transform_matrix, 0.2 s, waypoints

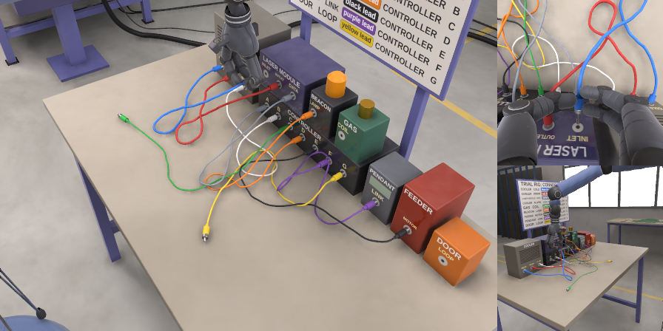R 866 -226 144, 9 -2 -100, 24 97 0, 6, tips 0 -17 159, 15 9 161, -15 14 160. Base. Camera 93 -925 874, 53 47 -70, 66 -75 0
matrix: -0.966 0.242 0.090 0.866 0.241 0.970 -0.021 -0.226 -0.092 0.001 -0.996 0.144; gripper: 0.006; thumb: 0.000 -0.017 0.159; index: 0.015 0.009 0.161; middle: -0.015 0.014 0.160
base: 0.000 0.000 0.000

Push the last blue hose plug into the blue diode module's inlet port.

matrix: -0.965 0.245 0.089 0.875 0.244 0.970 -0.021 -0.229 -0.092 0.001 -0.996 0.143; gripper: 0.000; thumb: 0.000 -0.009 0.155; index: 0.015 0.000 0.156; middle: -0.015 0.008 0.157
